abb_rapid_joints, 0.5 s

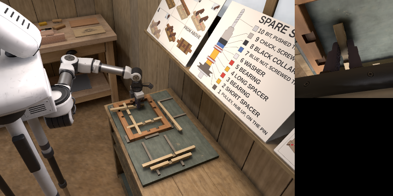R joints -77 95 103 104 86 76 156, 682 215 830, 0 -3 -100, -3 -100 3, 16. Torso joints 630. Base. Camera 271 -795 1770, 33 70 -63, 90 -43 0
MoveAbsJ [-77.3,95.3,102.6,104.2,86.3,76.0,156.1], vmax, fine, tool0;
g_MoveTo 15.6;
Set_torso [630.0];
Set_base [0.0,0.0,0.0];

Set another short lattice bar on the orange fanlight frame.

MoveAbsJ [-76.7,95.7,103.6,105.3,88.5,75.4,154.6], vmax, fine, tool0;
g_MoveTo 0.0;
Set_base [0.0,0.1,0.0];
